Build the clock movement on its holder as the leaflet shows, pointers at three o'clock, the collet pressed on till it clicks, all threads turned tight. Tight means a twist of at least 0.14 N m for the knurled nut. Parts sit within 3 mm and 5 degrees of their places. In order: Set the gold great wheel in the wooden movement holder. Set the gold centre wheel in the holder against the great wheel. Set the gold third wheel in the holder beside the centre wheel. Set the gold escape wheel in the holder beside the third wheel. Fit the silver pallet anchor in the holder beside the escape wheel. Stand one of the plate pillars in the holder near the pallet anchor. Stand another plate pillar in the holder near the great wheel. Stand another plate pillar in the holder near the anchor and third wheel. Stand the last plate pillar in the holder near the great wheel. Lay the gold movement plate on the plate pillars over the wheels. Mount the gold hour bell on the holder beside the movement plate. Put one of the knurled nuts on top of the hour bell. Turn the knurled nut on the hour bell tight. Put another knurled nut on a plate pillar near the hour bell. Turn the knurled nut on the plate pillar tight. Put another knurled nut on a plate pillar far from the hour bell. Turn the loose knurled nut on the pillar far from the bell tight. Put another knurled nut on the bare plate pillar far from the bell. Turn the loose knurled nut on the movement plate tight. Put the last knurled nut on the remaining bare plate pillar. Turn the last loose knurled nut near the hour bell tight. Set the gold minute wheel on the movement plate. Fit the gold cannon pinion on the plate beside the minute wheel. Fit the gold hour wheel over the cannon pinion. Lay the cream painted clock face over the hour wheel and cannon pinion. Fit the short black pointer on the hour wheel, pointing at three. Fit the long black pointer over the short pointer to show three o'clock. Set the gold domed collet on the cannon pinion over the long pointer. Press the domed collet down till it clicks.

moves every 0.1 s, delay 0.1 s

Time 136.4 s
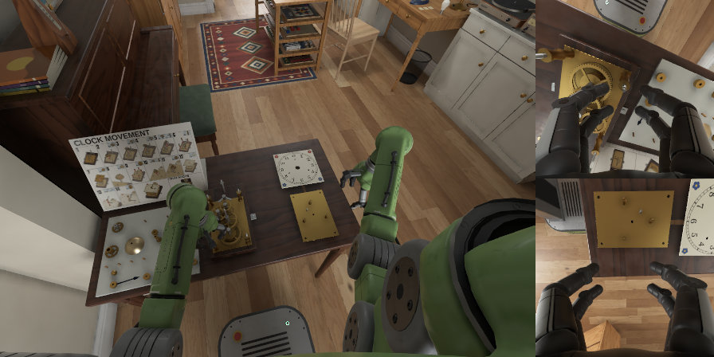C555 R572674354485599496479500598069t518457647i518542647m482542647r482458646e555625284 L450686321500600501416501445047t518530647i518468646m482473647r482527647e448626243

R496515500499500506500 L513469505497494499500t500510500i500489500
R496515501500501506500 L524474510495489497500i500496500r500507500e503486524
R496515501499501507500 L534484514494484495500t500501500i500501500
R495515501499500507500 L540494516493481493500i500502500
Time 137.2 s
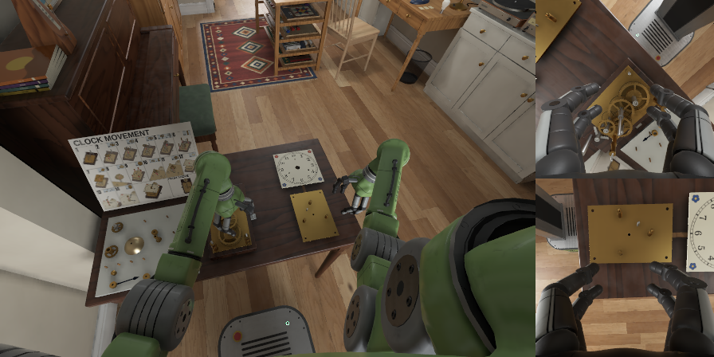C555 R567688355467594493480501598069t518457647i518542647m482542647r482458646e558627288 L477675332516598490447500415071t518543646i518456646m482457647r482543647e452615260

R495514500500501506500 L546511516496479490500
R495514500499501506500 L544516515498479490500
R496512500499500505500 L542522515499480490500
R496510500500500504500 L541526514500481490500
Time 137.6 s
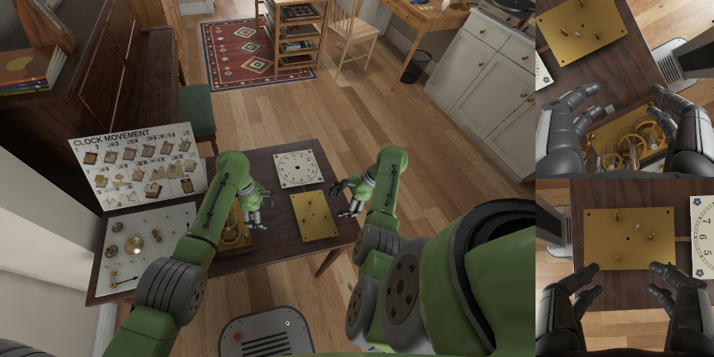C555 R565694356458590491480500598069t518457647i518542647m482542647r482458646e560628290 L497681339532594491476499403070t518543646i518457646m482457647r482543647e457615269

R497508500500500504500 L540528513501481491500
R497507499499500503500 L541529513502481491500
R497506500500501503500 L542528513502481490500
R497508499500501503500 L535526511501483491500
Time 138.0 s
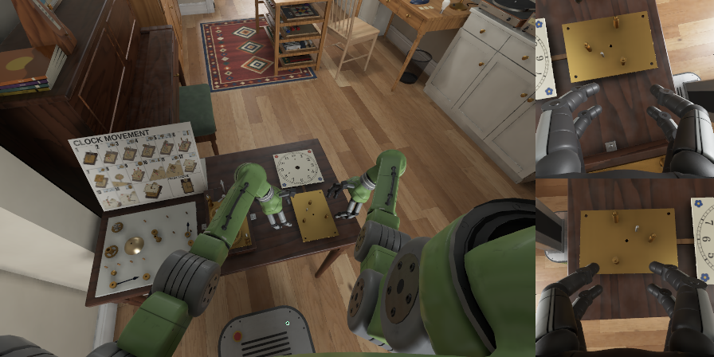C555 R564698356453588490480500598069t518457647i518542647m482542647r482458646e561628293 L516693345544590501503500400070t518543646i518457646m482457647r482543647e461619273

R498507499500500503500 L524522508501488494500
R498505500500500502500 L514515504502493496500
R498502499 L504507501502496498500
R498499499500500500500
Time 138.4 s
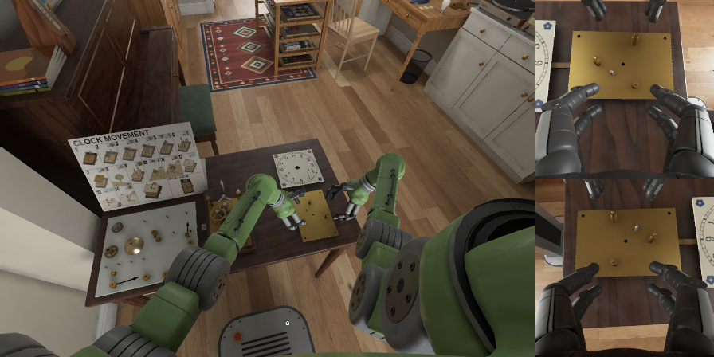C555 R563701356450586490481500598069t518457647i518542647m482542647r482458646e562629294 L525701349550586509518499402070t518543646i518457646m482457647r482543647e465622276

hold
hold
hold
R498507502 L501508502
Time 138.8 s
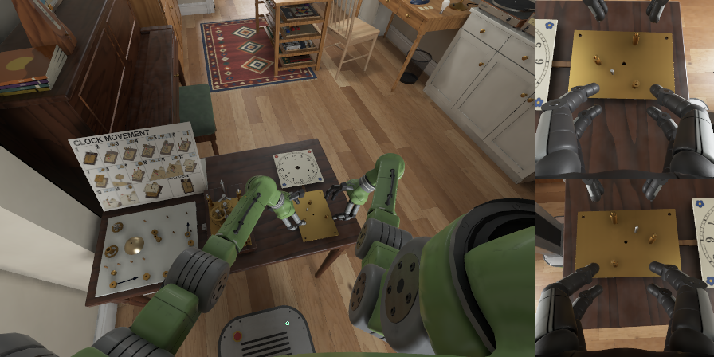C555 R563701356450586490481500598069t518457647i518542647m482542647r482458646e562629294 L525701349550586510519500402070t518543646i518457646m482457647r482543647e465622275

R495515503 L503515504
R494516502 L503516503
R496513500500500500500 L502513501
R497509498 L501509499
